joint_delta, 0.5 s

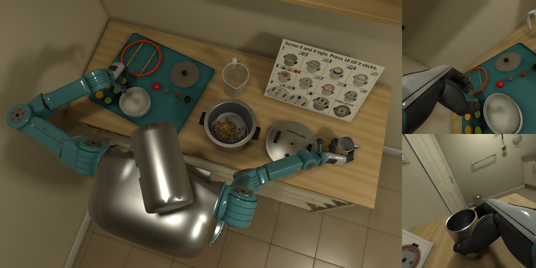R joints 25 -1 57 70 -47 -15 102, 480 -623 53, 84 -29 -45, -33 -94 0, 61, tips 16 6 125, 21 82 125, 3 83 125. L joints 35 80 -33 133 52 -76 61, 408 351 251, 0 0 -100, -98 -18 0, 33, tips 15 -22 124, 22 -71 125, 4 -71 125. Torso joints 418. Base. Camera -42 -202 1395, 27 14 -95, 32 -95 -5

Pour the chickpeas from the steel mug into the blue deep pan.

R503499505497495506500485t502535494i500476496m501486497 L500501500500500501500501t501500500i500500500m500500501 B500500500
